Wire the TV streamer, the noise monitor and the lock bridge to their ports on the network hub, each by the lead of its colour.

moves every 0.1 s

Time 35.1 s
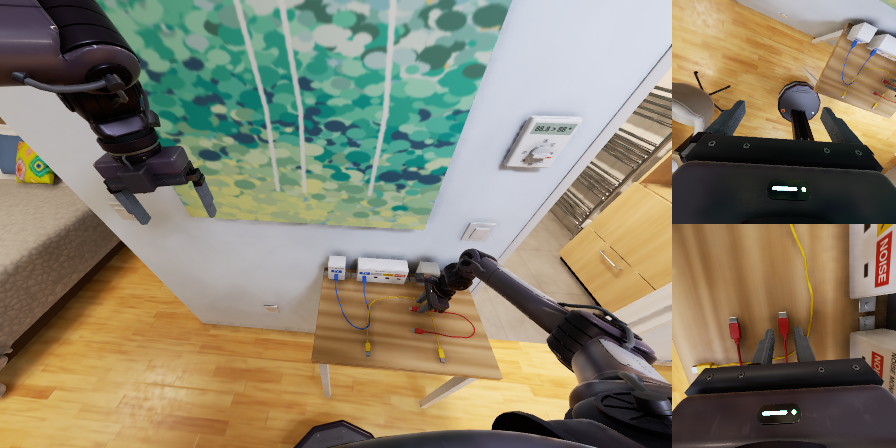C544 R580701348473596503513501599028e606598280 L428574331500600500598500517110e408500257

R496515499
R498510498
R499504499
hold
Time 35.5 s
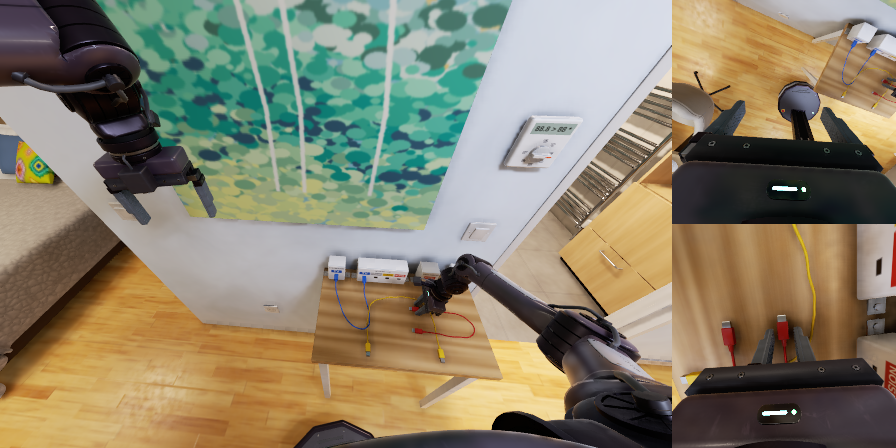C544 R579705348473596504514500599028e604600281 L428574331500600500598500517110e408500257

hold
R499499498500500500472
hold
hold
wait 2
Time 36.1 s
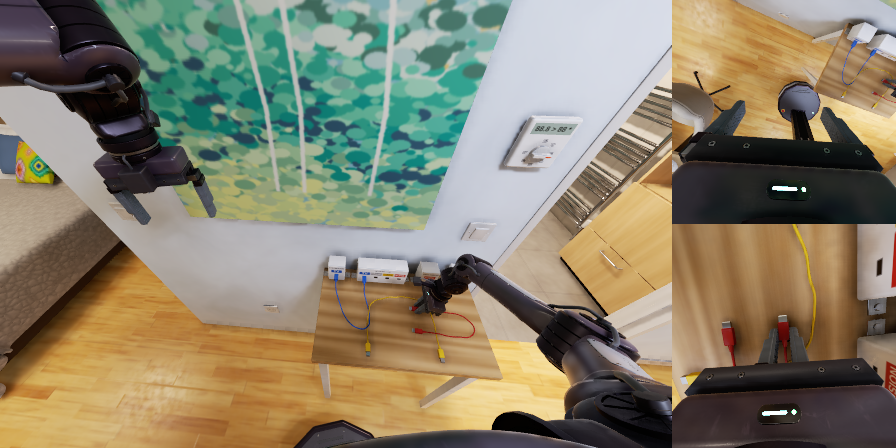C544 R579705348472596504514500599015e604601281 L428574331500600500598500517110e408500257

hold
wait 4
R498498500
hold
hold
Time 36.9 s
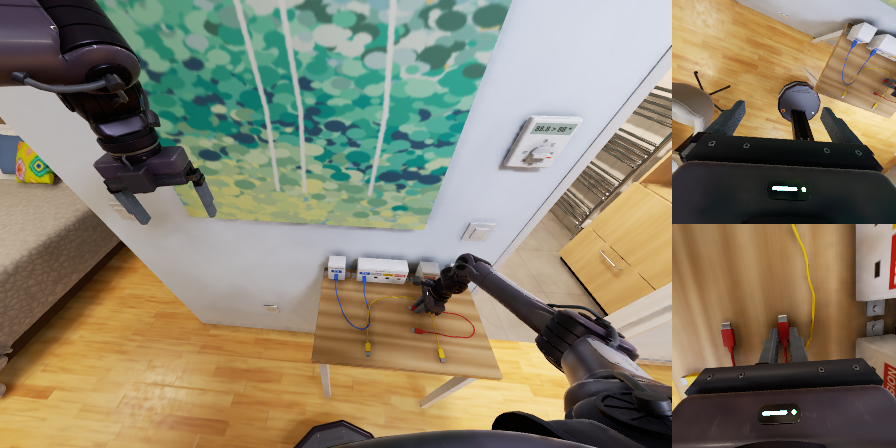C544 R579705348472596504514500599015e603601281 L428574331500600500598500517110e408500257

hold
R499489498
R500477498500501500500
R502465500500507500500
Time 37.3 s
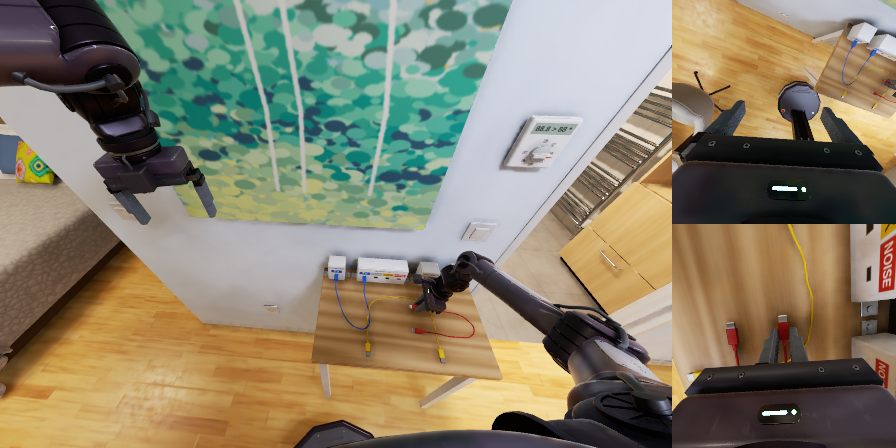C544 R579701348473596504514500599015e606599280 L428574331500600500598500517110e408500257

R505460502500516500500
R508471502500526500500
R510487504500533500500
R511496505500536500500
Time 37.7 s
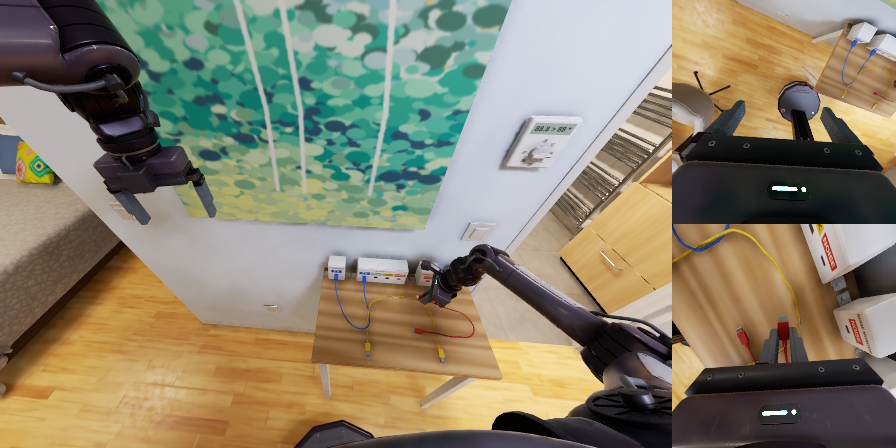C544 R582689350476596513549500587015e614595273 L428574331500600500598500517110e408500257

R511498506500537500500
R511499505500536500500
R511499504501536500500
R511499504501537500500
